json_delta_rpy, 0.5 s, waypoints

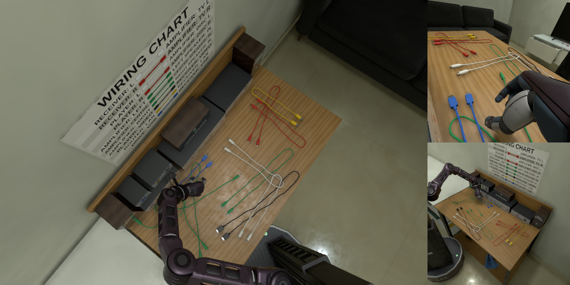R 175 -597 85, -23 -44 -87, -89 46 0, 16, tips 12 20 105, 13 59 105, 5 37 62, -9 34 55, -18 33 50. Base. Camera 157 -451 1240, -9 -23 -97, -92 39 0

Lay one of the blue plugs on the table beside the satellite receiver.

{"arm": {"position": {"x": -51.4, "y": -22.0, "z": -21.3}, "rotation": {"roll": -0.2, "pitch": 0.1, "yaw": -9.3}, "thumb": {"thumb_x": 0.2, "thumb_y": 0.0, "thumb_z": 0.0}, "index": {"index_x": -0.1, "index_y": 0.1, "index_z": 0.0}, "middle": {"middle_x": -0.1, "middle_y": 0.1, "middle_z": 0.0}, "little": {"little_x": 0.2, "little_y": 0.0, "little_z": 0.1}}, "base": {"forward": 0.1, "left": -0.1, "turn_left": 0.0}}
